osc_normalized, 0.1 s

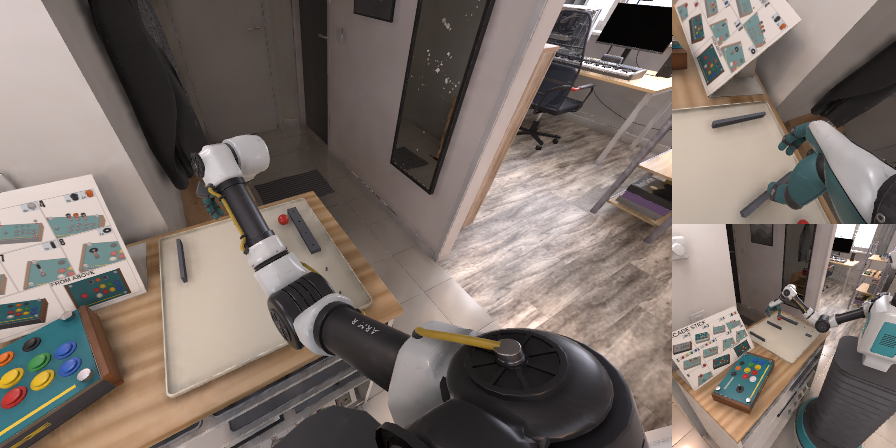R 646 -159 141, 0 0 -100, 91 41 0, 49, tips 15 15 124, 23 78 126, 6 79 125, -10 40 66, -22 39 60. Base. Head -38 42. Camera 71 -53 611, 57 -46 -69, -61 -79 2

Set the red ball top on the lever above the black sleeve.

[0.012, -0.087, 0.028, 0.000, 0.001, -0.056, -0.01, 0.000, 0.000, 0.000, 0.000, 0.000, 0.000, 0.000, 0.000, 0.000, 0.000, 0.000, 0.000, 0.000, 0.000, 0.000, 0.000, 0.000, 0.000, 0.000, 0.000]
